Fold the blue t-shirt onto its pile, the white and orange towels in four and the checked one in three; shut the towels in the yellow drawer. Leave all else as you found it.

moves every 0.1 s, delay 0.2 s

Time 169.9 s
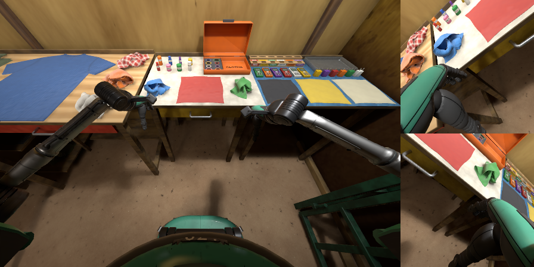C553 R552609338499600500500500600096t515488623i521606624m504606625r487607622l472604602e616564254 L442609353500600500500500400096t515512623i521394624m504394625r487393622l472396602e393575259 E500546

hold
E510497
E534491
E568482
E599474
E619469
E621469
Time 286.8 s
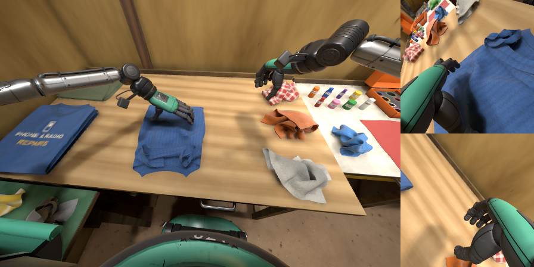C553 R555575351497600510470490595052t515513624i521580625m504580625r487581621l472582609e619535258 L469604342501600500401501510096t515536607i521370607m504370608r487369605l469375583e394536285 E506546

L489494510500483500500
L490494509500483500500
L490495509500483500500
L490495509500483500500
L490494509500483500500
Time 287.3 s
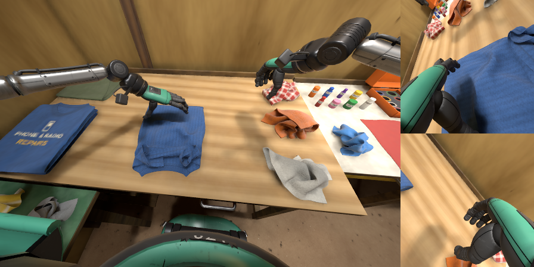C553 R555574351497599510470490595052t515513624i521580625m504580625r487581621l472582609e619534258 L464600347501600500402501478096t515536607i521370607m504370608r487369605l469375583e389532281 E506546

L490494510501482500500e495491493
L490494510501483500500
L490494509500483500500
L490495509500483500500
L490494510500483500500
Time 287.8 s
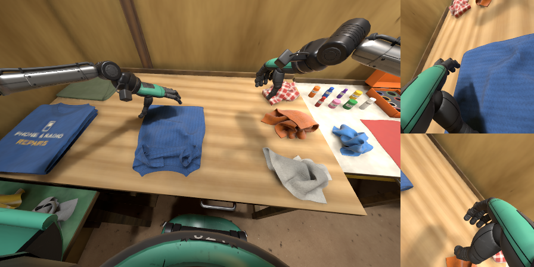C553 R555574351497600510470490595052t515513624i521580625m504580625r487581621l472582609e619534258 L459597352501600501414502448096t515536607i521370607m504370608r487369605l469375583e386529277 E506546

L490494509500483500500
L490495509500482501500
L490494509501482501500
L490494509500483500500
L490494510500483500500
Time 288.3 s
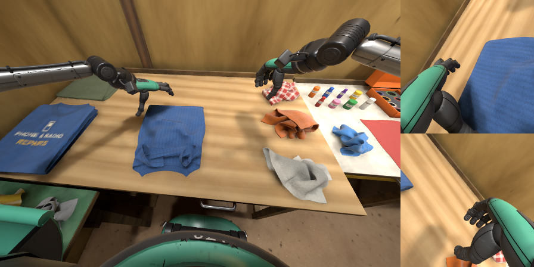C553 R555574351497600510470490595052t515513624i521580625m504580625r487581621l472582609e619534258 L453595357501600501436502424096t515536607i521370607m504370608r487369605l469375583e385527275 E506546

L490495510500483500500e502494502
L490495509500483500500e503493503
L490494509500482500500
L491494509501483501500
L491494509500485501500
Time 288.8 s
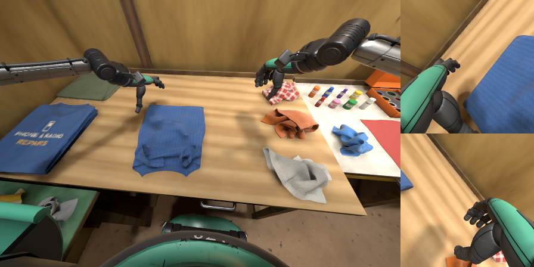C553 R555574351497600510470490595052t515513624i521580625m504580625r487581621l472582609e619534258 L448592362501600501463502407096t515536607i521370607m504370608r487369605l469375583e385525275 E506546

L492495507500487500500
L495497505500491500500
L497499503500495500500
L499499501
hold
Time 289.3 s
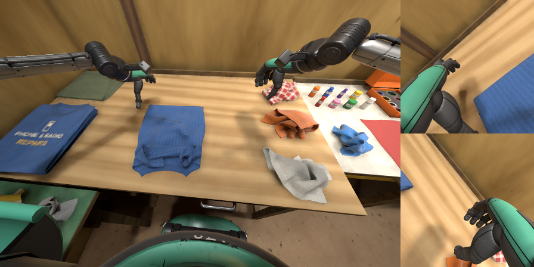C553 R554574351497600510470490595052t515513624i521580625m504580625r487581621l472582609e619534258 L443589366501600502488502401096t515536607i521370607m504370608r487369605l469375583e387524276 E506546

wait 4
Lt501499501i500503502
Lt501494507i500509509m500505505r500502502l500500501
Lt501486512i500516513m500511510r500509508l501505506
Lt500480514i500520514m500520515r500513511l501509510
Lt501482510i500513508m500515511r500516512l502516515
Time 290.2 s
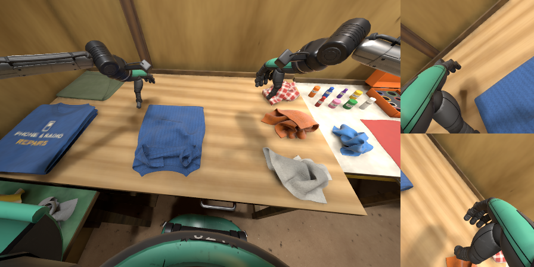C553 R555574351497600510470490595052t515513624i521580625m504580625r487581621l472582609e619534258 L443589367500600502490502401096t515533611i521374612m504372611r487370606l469375583e387524277 E506546

Li500510505m500512507
Lt500495502m500507503r500509505
Lr500507504l501505503
Rt500502500i500498500m500498500r500498500l500497500 Lt499497501i500503501m500504501r500508503l500505503
R497501501t500504500i500499500m500499500r500497500 L500500500t499492501i500507501m500508500r500511502l500507504
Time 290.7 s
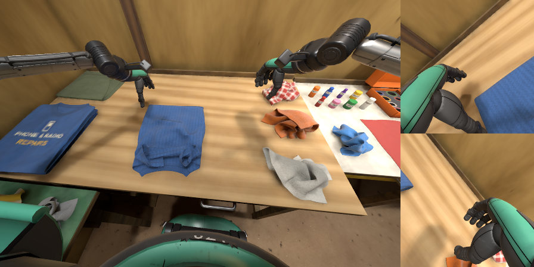C553 R555574351497600510470490595052t515513624i521580625m504580625r487581621l472582609e619534258 L443589367500600502490502401096t516513623i521393624m504392625r487389619l472392600e387524277 E506546

R493502502499501500500t501510499i500496500m500498500l500498500 L500501500t500488501i500512501m500512500r500513500l500508504
R486505504499502500500t500501500i500500501m500499500 L499503501t500488501i500514501m500512500r500511500l500510505
R479508506499502500500t500506500i500496500m500497500 L499504502499499500500t500488500i500512500m500512500r500511500l500512503
R473511508498502500500t500497500i500499500m500499500 L499504502t500488500i500512500m500512500r500512500l500512502
R470512509498503499500i500499500e482500524 L500504503499500500500t500489500i500511500m500512500r500512500l500506500
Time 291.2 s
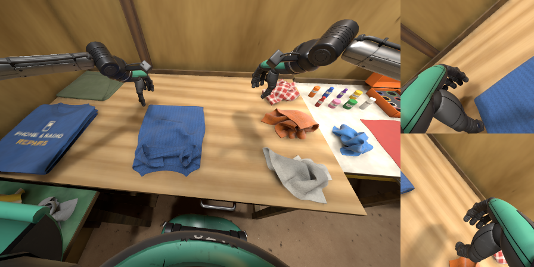C553 R550576352497600508472491596044t515519624i521578626m504578625r487578622l472580609e617535260 L443590367500600502490502401078t515500624i521408626m504406625r487405622l473407608e387524277 E506546

R470513509498503499500t500496500i500501500 L499504503t500489500i500506500m500511500r500511500l500505500
R469512509498503500500 L499505502499500501500t500497500i500505500m500505500r500505500l500503500
R469512509498503500500 L499505502t500497500i500504500m500504500r500504500l500503500
R469512509498503499500 L500505502499500500500t500501500i500501500m500501500
R470513509498503499500 L499504502t500491499i500504499m500503499
